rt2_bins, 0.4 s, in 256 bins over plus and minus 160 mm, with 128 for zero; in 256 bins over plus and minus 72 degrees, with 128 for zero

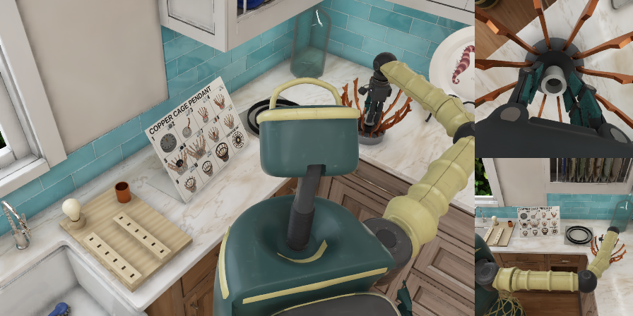R 817 -638 107, -1 0 -100, 97 -24 -1, 48. Base. Camera -445 258 1143, 72 -19 -66, -24 -97 1

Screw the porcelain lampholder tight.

0 129 128 128 128 128 208 145 128 128 128
